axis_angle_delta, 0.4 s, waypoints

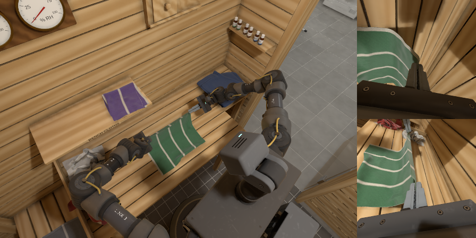R 540 -341 145, 41 79 -45, 84 -13 53, 2. L 588 -16 149, 42 -47 -78, 84 -13 53, 2. Base. Camera 110 244 1189, 36 -40 -85, -72 -70 2

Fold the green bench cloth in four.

right position: 0.1 -0.1 0.1; rotation: -0.27 -0.93 -0.23 0.1; gripper: 0.2
left position: 0.0 0.0 0.0; rotation: 0.25 -0.94 0.21 0.1; gripper: 0.0
base: 0.0 0.0 0.0
